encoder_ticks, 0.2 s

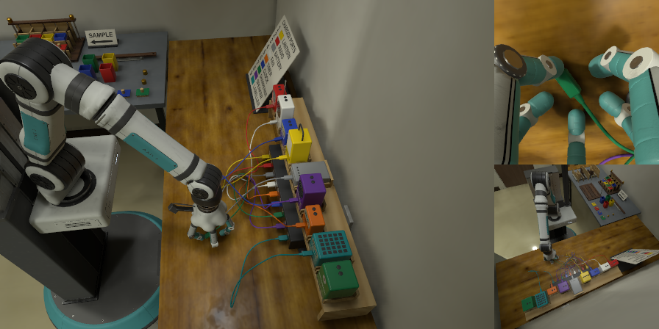R joints 22 15 119 -1 47 -46, 470 -166 16, -2 -1 -100, 90 43 -2, 47, tips 0 -32 146, 30 -10 146, 18 25 147, -19 25 146, -30 -10 147. Torso joints 471. Base. Camera 509 -632 906, 9 62 -78, 99 -13 1
2294,2214,3406,2034,2580,1524,47,0,-32,146,30,-10,146,18,25,147,-19,25,146,-30,-10,147,471,0,0,2048

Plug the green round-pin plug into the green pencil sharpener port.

2293,2218,3406,2034,2576,1525,42,0,-33,146,26,-9,146,16,22,147,-16,22,146,-26,-9,146,470,0,0,2048
